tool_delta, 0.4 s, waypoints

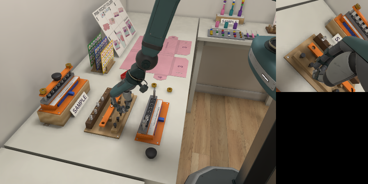R -57 593 671, 13 99 -2, -98 13 12, 4, tips 15 36 124, 24 55 125, 7 55 124. Base. Camera 1486, 0 60 80, 100 0 0

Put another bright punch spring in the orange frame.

R472432519515501506496t501508498i499495498m500497499 B500500500
